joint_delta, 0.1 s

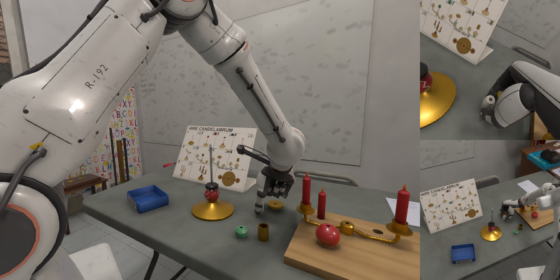R joints -1 31 106 58 38 -91, 658 157 34, -13 25 -96, 86 51 2, 11, tips 22 42 176, 22 85 178, 10 64 89, -15 60 80, -31 60 72. Torso joints 419. Base. Camera 127 -311 378, 57 81 -16, 82 -58 -3

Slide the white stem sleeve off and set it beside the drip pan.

R502504495491509495489t501505499i501495499m500500500r500500501l501500500 B500500500
